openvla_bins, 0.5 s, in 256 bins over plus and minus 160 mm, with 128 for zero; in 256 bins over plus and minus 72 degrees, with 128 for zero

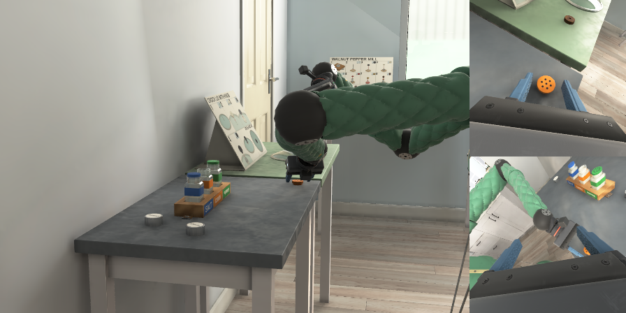R 253 -152 1940, -26 62 -74, -79 31 54, 110. L 207 69 1974, -10 45 89, 99 -2 13, 58. Camera 1188, -1 -99 -17

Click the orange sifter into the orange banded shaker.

128 128 128 128 128 128 255 128 128 128 128 128 128 51
